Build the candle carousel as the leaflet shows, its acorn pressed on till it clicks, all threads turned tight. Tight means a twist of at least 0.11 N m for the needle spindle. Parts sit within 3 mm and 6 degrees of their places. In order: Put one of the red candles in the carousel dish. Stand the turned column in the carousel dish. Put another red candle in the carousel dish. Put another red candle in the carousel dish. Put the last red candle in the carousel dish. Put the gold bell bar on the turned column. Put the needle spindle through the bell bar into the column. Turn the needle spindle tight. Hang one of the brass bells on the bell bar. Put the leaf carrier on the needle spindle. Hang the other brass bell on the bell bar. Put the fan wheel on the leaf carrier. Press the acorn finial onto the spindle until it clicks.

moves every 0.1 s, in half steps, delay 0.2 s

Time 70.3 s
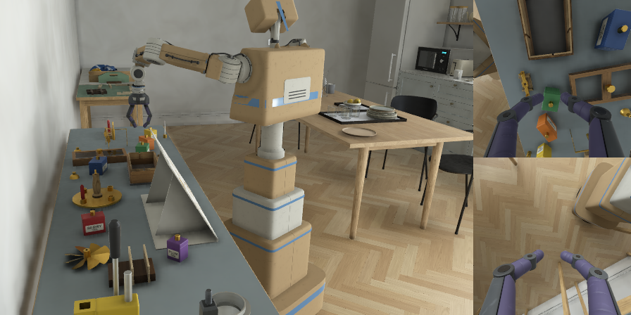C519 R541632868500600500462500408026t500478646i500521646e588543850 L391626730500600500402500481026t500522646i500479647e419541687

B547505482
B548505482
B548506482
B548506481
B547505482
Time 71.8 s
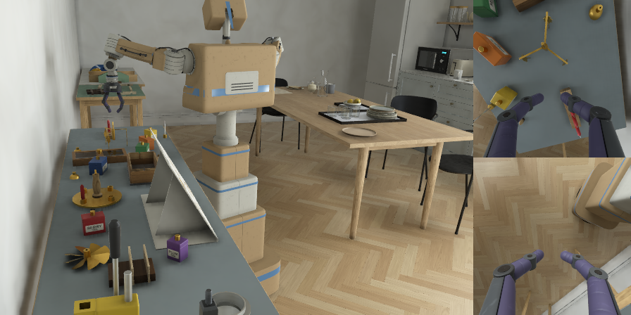C519 R516632913500600500445500416026t500478646i500521646e558542887 L342626806500600500400500499026t500522646i500479647e362540758

B530504488
B527503490
B524503491
B520502492
B517502493
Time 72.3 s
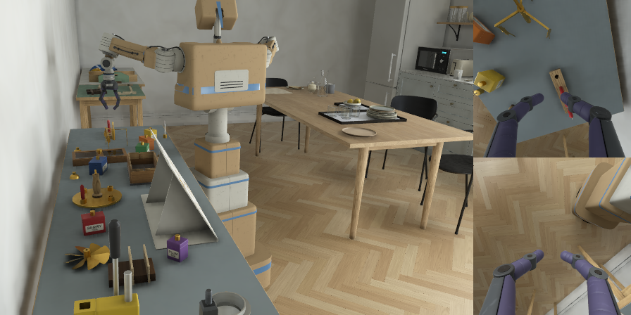C519 R512632923500600500442500418026t500478646i500521646e554542894 L334626821500600500400500503026t500522646i500479647e353540771

B513502495
B510501497
B506501498
hold
hold
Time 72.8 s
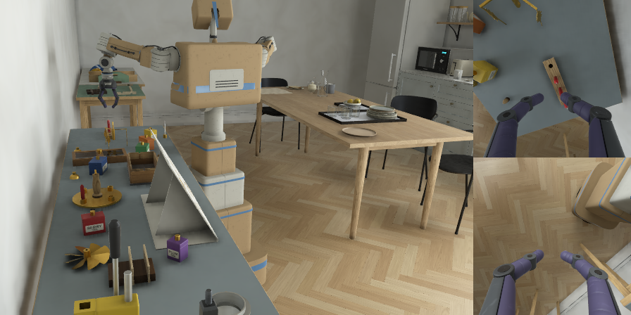C519 R510632928500600500441500419026t500478646i500521646e551542898 L330626830500600500400500505026t500522646i500479647e348540781

hold
hold
hold
L498512499500494500500
L496526499500486500500
